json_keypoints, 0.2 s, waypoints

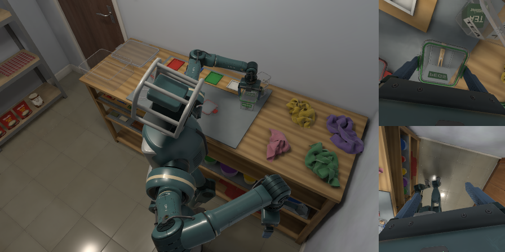R 382 -290 368, 0 0 -100, 0 -100 0, 110. L 354 539 90, 2 0 -100, 98 -21 2, 105. Base. Camera 253 -624 1254, -15 61 -78, 99 14 -9
{"right": {"points": [382.0, -290.7, 487.5, 382.2, -225.4, 367.7, 382.2, -355.4, 367.4]}, "left": {"points": [351.9, 538.9, 209.8, 415.2, 525.5, 90.9, 293.1, 552.3, 88.6]}, "base": [0.0, 0.0, 0.000]}

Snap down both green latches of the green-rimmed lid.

{"right": {"points": [384.1, -288.7, 488.2, 384.1, -223.7, 368.2, 384.1, -353.7, 368.1]}, "left": {"points": [354.0, 538.3, 198.7, 410.8, 526.5, 78.8, 297.7, 551.2, 78.7]}}
